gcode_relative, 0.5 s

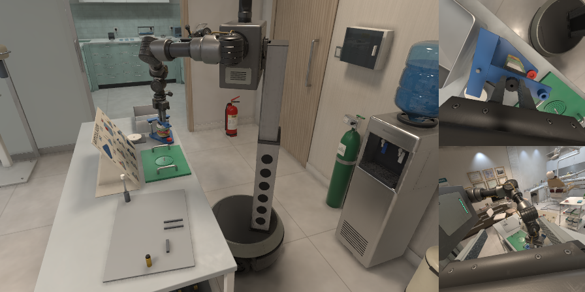R 434 -244 514, -2 100 -7, 100 2 -2, 110. L 514 9 132, 0 0 -100, -82 57 0, 25. Base. Camera -125 1345 749, 19 -85 -48, -98 -22 0

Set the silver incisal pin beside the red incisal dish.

T2 G91 G1 X-0.3 Y-0.1 Z11.2 A0.0 B0.0 C0.0 S39.1
